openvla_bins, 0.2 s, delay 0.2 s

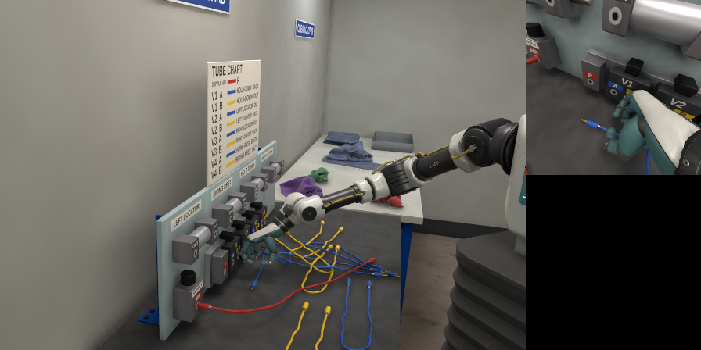R -18 273 1374, -10 98 -18, -98 -8 16, 11, tips 18 29 107, 17 65 108, 6 44 74, -10 41 66, -21 39 59. Base. Camera 1510, 3 -96 -26

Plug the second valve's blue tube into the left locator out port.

127 135 126 128 128 128 29 128 128 128 128 128 128 128 128 128 128 128 128 128 128 128 128 128 128
